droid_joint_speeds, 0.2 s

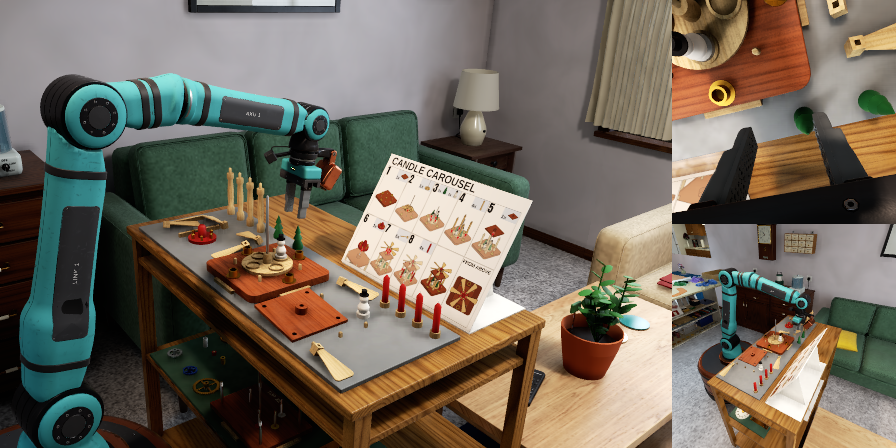R joints -5 7 97 1 84 8, 687 57 126, -14 0 -99, 5 100 0, 48. Base. Camera -205 -1133 675, 61 70 -36, 77 -64 4

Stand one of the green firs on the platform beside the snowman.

[-0.05, 0.11, 0.00, -0.03, -0.09, -0.15, 0.57, 0.000, 0.000, 0.00]
